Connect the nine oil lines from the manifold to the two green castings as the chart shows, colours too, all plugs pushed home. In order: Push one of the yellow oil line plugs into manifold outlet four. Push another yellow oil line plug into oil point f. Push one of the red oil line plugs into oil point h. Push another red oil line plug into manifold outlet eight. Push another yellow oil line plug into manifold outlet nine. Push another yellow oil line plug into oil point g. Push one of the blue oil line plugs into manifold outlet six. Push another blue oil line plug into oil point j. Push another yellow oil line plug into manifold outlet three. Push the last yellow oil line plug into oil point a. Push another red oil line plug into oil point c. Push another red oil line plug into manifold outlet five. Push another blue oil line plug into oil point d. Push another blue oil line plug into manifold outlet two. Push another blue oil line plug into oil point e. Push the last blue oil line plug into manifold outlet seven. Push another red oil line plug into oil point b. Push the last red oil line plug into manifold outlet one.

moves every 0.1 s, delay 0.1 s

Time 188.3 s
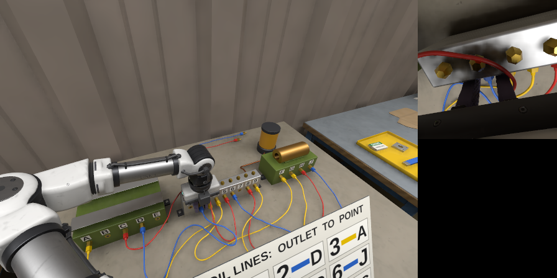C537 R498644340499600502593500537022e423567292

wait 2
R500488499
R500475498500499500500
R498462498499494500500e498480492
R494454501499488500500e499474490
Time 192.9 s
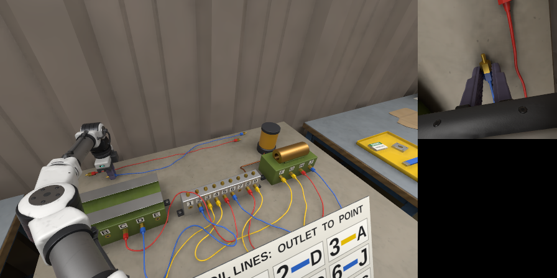C537 R402654385500600500474500597014e428583300

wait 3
R500488500
R500473500500501500500
R501459499500503500500e497476494
R501451499500506500500e499470496
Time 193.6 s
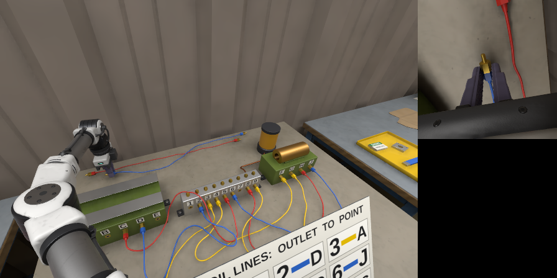C537 R402646385500600500475500597014e427577298

R501446498500509500500
R501445498500510499500
R502445498500510499500
R502446497500510500500
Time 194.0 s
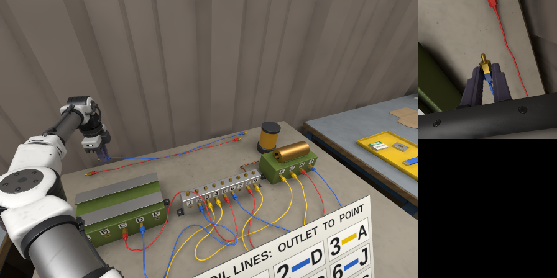C537 R403622384500600501488499599014e427565297

R502447492499510500500e504471496
R502449486499510500500
R503454476500509500500
R504462465500509500500
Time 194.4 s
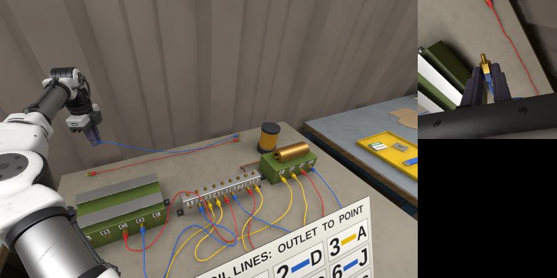C537 R404600380500600500503500600014e426554291

R504470456500510499500
R504478451499510499500e482482449
R504485448499510499500e484485446
R505491446499510499500e486490445
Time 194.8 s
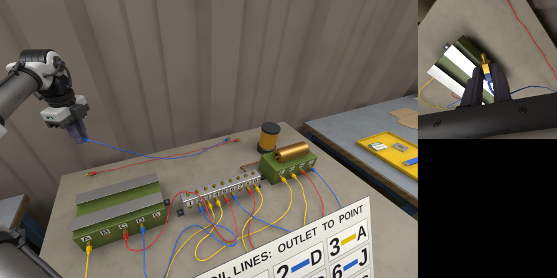C537 R405588361499600501518500598014e418546269

R504495445499510499500e488496445
R504498445500510499500e492497445
R505500445500510499500e495499445
R504500445499510499500e498501446
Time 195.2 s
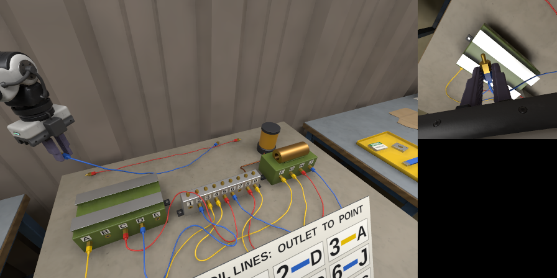C537 R407586337500600501533499594014e415544245

R504500445499510499500e501503447
R505501445500510499500e504506447
R505501445500510499500e507508447
R505501445499510500500e510509448
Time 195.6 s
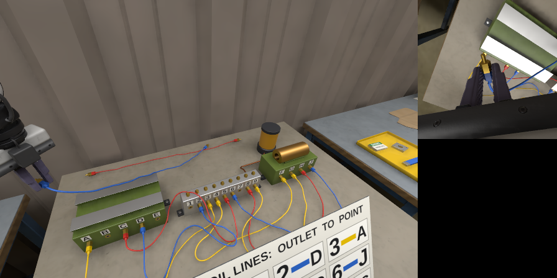C537 R409586313500600501547499588014e416546221

R508503446499510500500e513510449
R513505448500510499500e515514451
R522509454500509499500e516515455
R530513463499509499500e515514463
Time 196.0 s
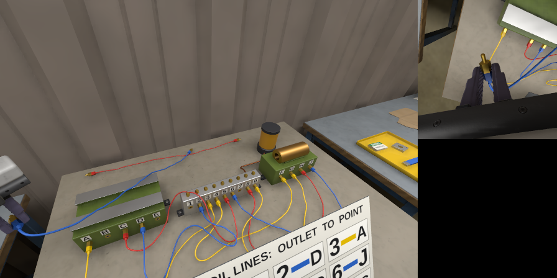C537 R414587290500600501559500580014e423551200

R538518482499510499500
R544521501500510499500
R545522517500510499500e490503515
R542521527500510500500e484498529
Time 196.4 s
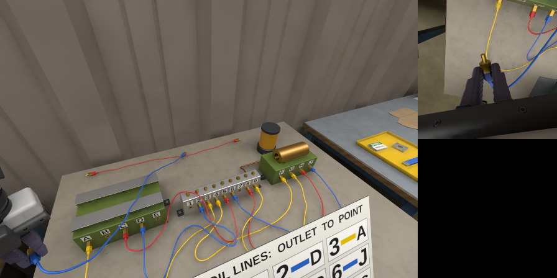C537 R430595285500600500570500571014e423554198

R540520532500510500500e481496539
R538520535501510499500e482496545
R537521536501510499500e483497549
R536523535501510500500e485498553
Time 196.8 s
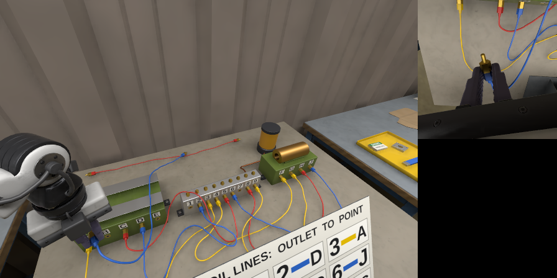C537 R449605301500600500582500558014e415552217

R535526534501510500500e488501555
R533529532501510499500e492505555
R529535529500510499500
R523541525501509500500
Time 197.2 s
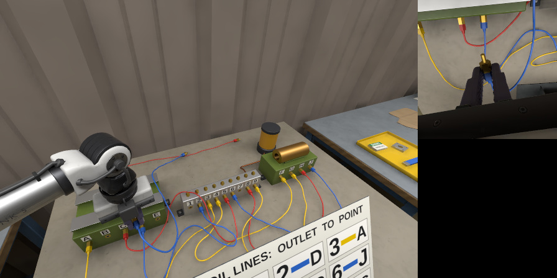C537 R462616313500600500589500546014e411554241

R514547519501507500500
R506550513501505500500e496524523
R500546510e497521515
R498536509e498517511
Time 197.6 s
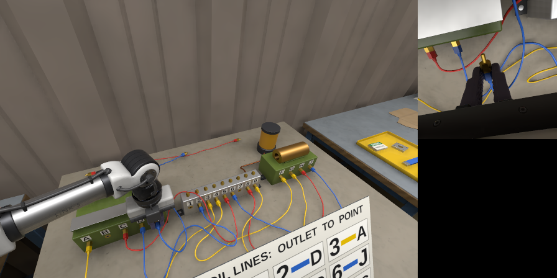C537 R468637320500600500593500538014e409563253

R499521506500500500500
R499508503
hold
hold
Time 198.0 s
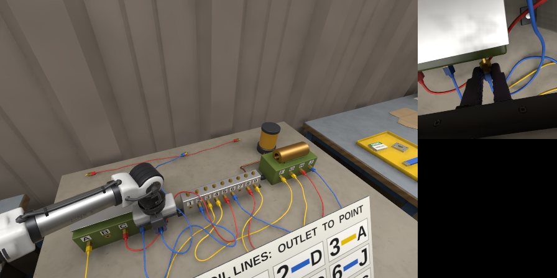C537 R467644322500600500593500538014e409566255

hold
hold
R498500502
R496500504500501500500
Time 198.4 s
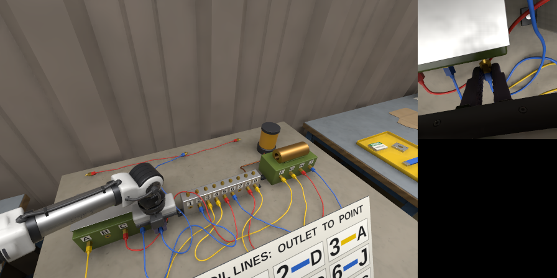C537 R467644322500600500593500538014e409566255

R496500506
R496500508
R496500509
R496500510
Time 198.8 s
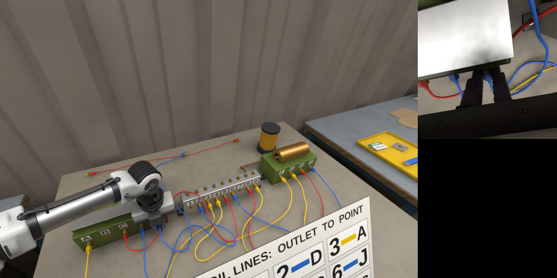C537 R465644325500600500593500537014e409567257

R496500511
R495500512
R497500508
R498500505
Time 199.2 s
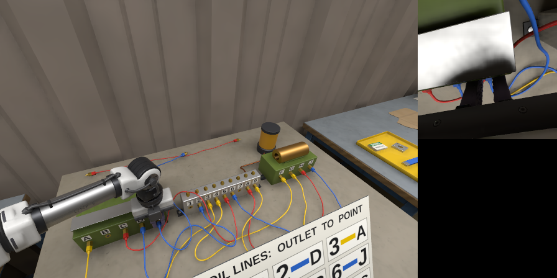C537 R464644327500600498593500537014e409568259

R499500502
R501500498
hold
hold
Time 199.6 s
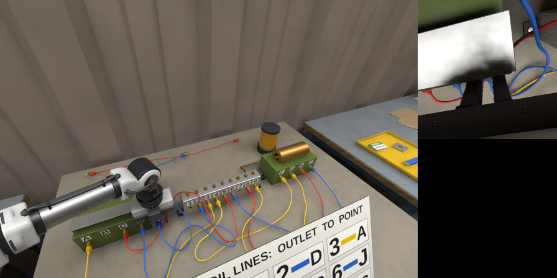C537 R465644326500600500593500537014e409568257

R500500499500500500510
R500500500500500500508
hold
hold
hold
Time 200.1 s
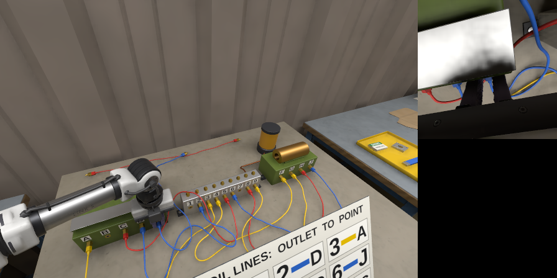C537 R465645327500600500593500537019e409568257

hold
hold
hold
R501488499
R501474498500501500500e501484494
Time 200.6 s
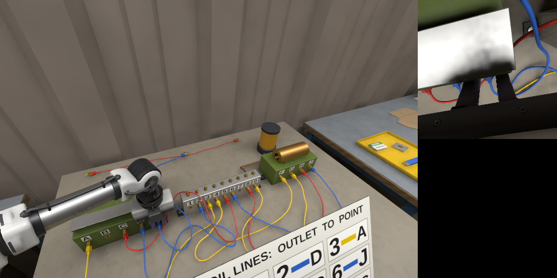C537 R465643326500600501593500537022e409567257

R501462499500505500500e503478495
R501455504500510500500e505477499
R501457516500513501500
R502464528500515501500
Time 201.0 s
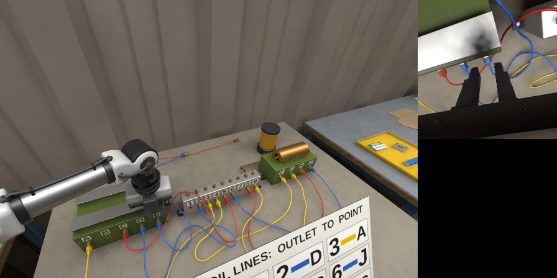C537 R465625329499600501597501525022e411558257

R503474540500516501500
R504482548501516501500e512496540
R505489552501516502500e515498544
R506494553501516502500e517501544
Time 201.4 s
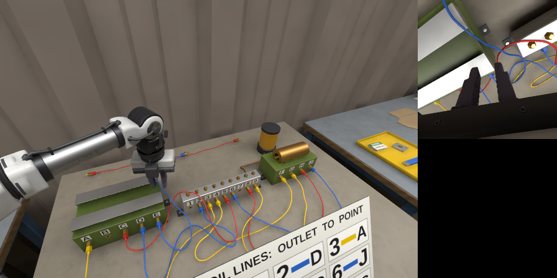C537 R467616349498600502600502501022e416556273

R506497553501516501500e518504542
R506498553502516501500e520506541
R506500553502516502500e522508540
R506502554502516502500e525508539
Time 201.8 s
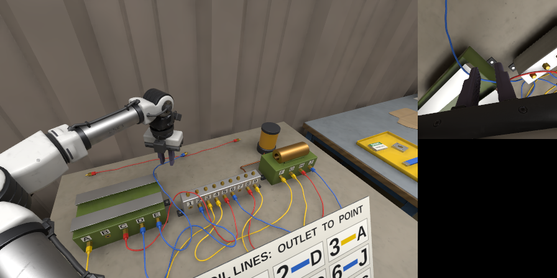C537 R470615374497600504596504474022e425558292

R505504554502516501500e527509538
R505507553502517501500e529511537
R505511552502517501500e531513535
R506516551502516501500e534514534
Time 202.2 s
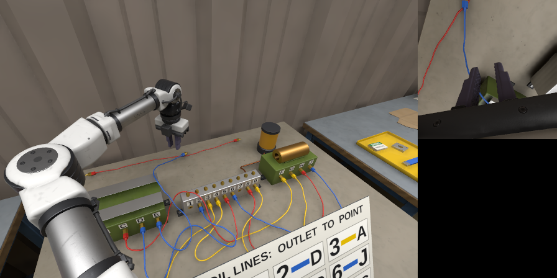C537 R473618397498600506587505451022e438563308

R505523549503516501500e534517531
R505528546503516501500
R504536538503516501500
R503540529503515501500
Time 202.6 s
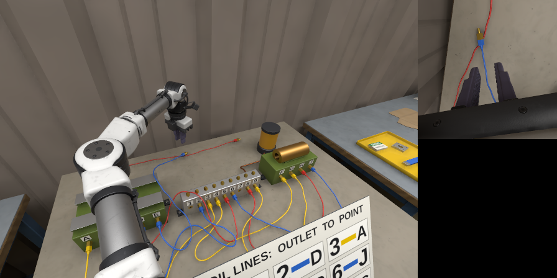C537 R475628413499600509574507434022e453571320

R501535518502509501500
R500526510501504501500
R499514505
hold
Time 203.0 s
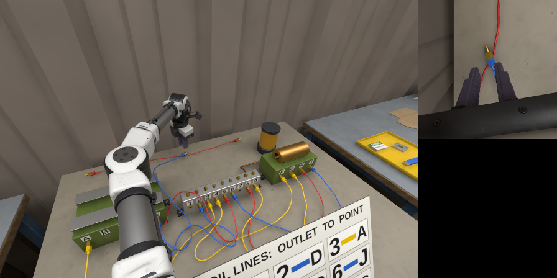C537 R475640419499599511568508427022e459578324

hold
hold
R499509499500497500500
R499518498500495500500
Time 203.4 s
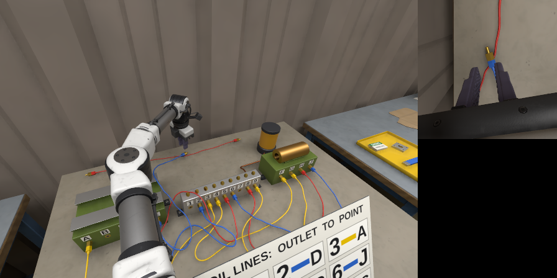C537 R475642419499599511570509429022e459579324

R499525498499494499500e501509500
R499526499499494499500
R500521500
R500514500500498500500
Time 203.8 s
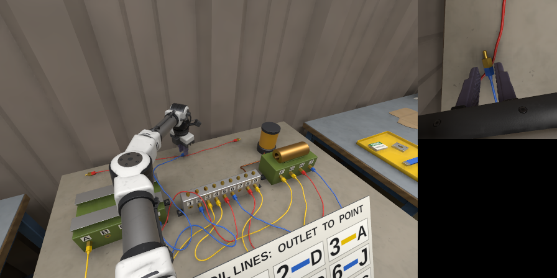C537 R475651418499600510575507434022e460583324

R500507499
hold
hold
R499499501500500500477
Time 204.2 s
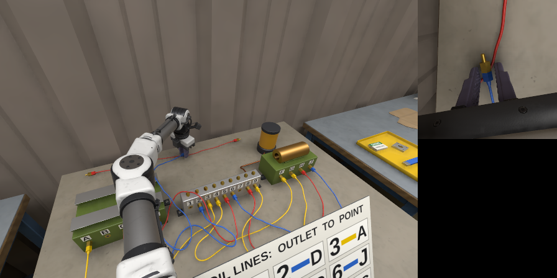C537 R475653418499600510575507435022e460585324

R500500501
hold
hold
hold
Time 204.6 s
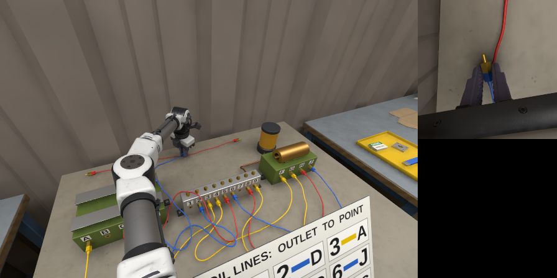C537 R475653418499600510575507435014e460585324

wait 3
R500487500
R500473499
R499459498500498500500
R500451498500496499500e495473496
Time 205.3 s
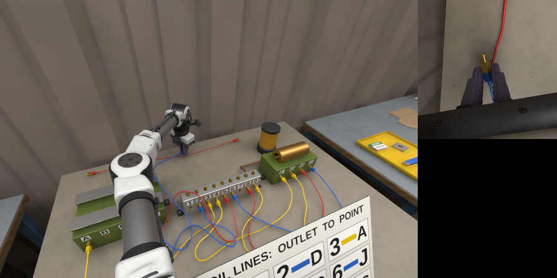C537 R475645418499599510576508435014e458580323

R501445497501494499500e494469496
R501445495500493499500e496472495
R501446493500493499500e496474494
R501447490500493499500e495473493
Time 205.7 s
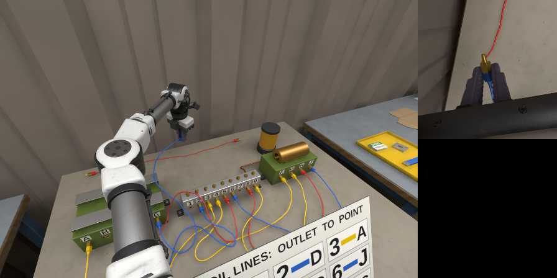C537 R475622416499599511581507442014e456567321

R502448484501493499500e489473490
R502449479501493498500e485472485
R502452474500494498500e483473481
R503454470500493499500e483474480
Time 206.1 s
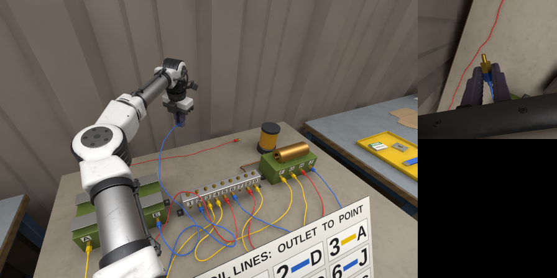C537 R476599409500599512587507451014e450555315

R503456468500493499500e483475478
R503458466500493499500e484476477
R503460463500493499500e484477475
R504462461500494498500e485478474
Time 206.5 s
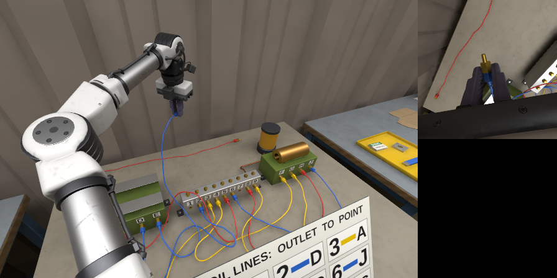C537 R477581394499599514592506460014e442545305

R506464459500494498500
R507467457501493499500
R509472454501493499500e484489474
R511476452500493499500e484496477
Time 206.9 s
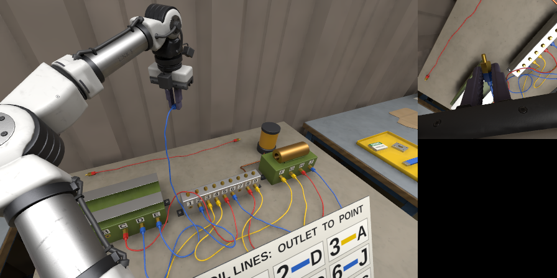C537 R480565376499599515595505470014e435537292

R512480451500493499500e486495476
R513484449500493499500e487491472
R514487448500493498500e488490471
R515491448500494498500e489491471
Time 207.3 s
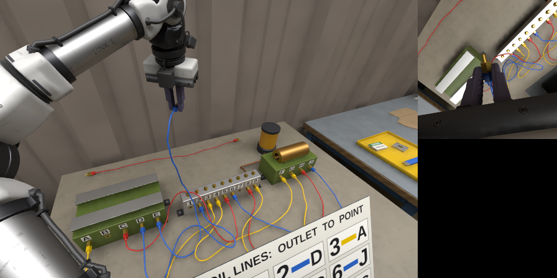C537 R485557354498599517598505480014e430534280

R516495448500494499500e491493472
R517498448500493499500e493494473
R519501448500493499500e494494474
R521505450500493499500e495496480
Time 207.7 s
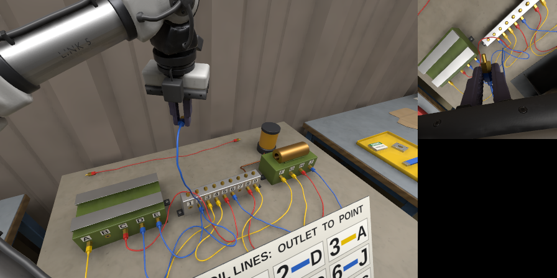C537 R492555332498598518599504491014e426530268

R525511455500493498500e495504496
R529518462500494498500e498504504
R531527475501494499500e503504515
R532534488501494499500e507511534
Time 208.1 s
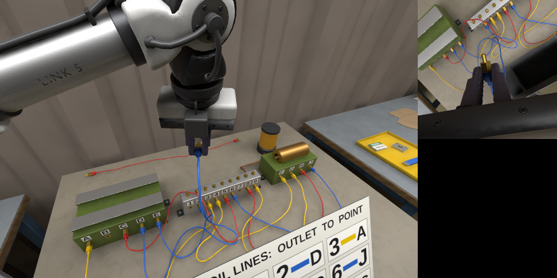C537 R503562313497598519600503501014e426531269

R532538503500494499500e511515546
R530541515501494499500e515517549
R528542523501494499500e517515543
R525540527502493499500e519520543
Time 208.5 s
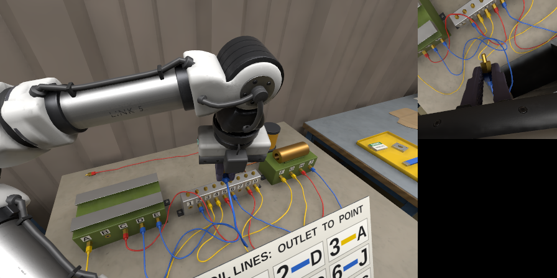C537 R517581317495598520599503511014e432537289

R523540530502493499500e519519538
R523541532502494499500e520515532
R522541531502494499500e520525534
R521541530502493499500e520529533
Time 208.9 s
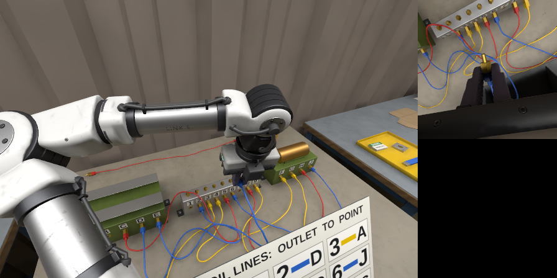C537 R526596329494598521598502520014e441546305

R519543530502493499500e521522527
R518544528502493500500e520518523
R516546525502494500500e519518520
R512549522502494499500e516522517
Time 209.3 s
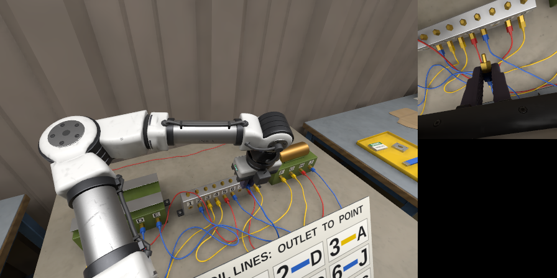C537 R534615341492597522595501531014e451555315

R507551518501495499500e512526514
R503552514501496499500e506527510
R499546512e505525507
R497537510e502519504
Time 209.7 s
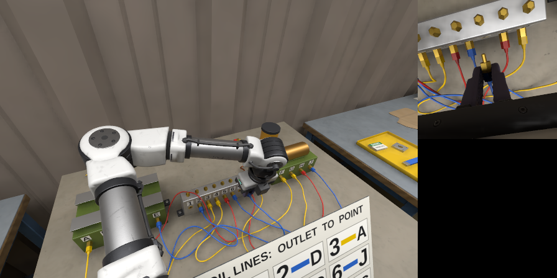C537 R537637348491597523593500538014e455566320

R498521507
R499508504
hold
hold
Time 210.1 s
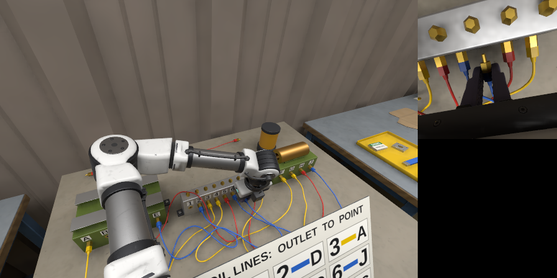C537 R536645350491597523593500537014e455569321

R500500500
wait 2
R499499503500500501500
R499499506
R498499508
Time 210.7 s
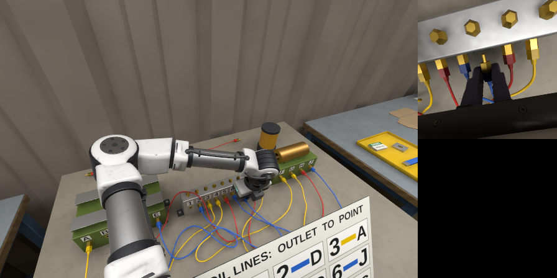C537 R536645351490597523593500537014e455569321

R497500508501500500500
R497500508
R496500510
R495500511
